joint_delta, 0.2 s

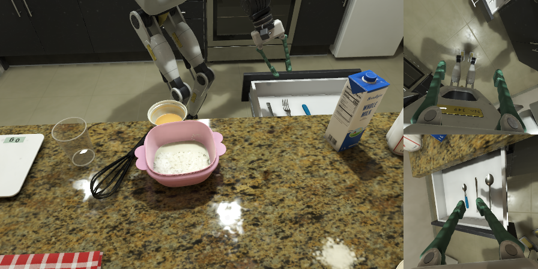R joints 130 24 -114 92 -55 -19 22, 733 -169 971, 53 6 -84, -59 -69 -42, 28. L joints 170 2 -85 100 -84 51 -166, 354 -24 1292, 0 -1 -100, 0 -100 1, 124. Torso joints 444. Camera 1131 -974 1564, -48 49 -73, 73 69 -2

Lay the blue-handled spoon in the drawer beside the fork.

R503503501504494504502500 L500500499499500500499500
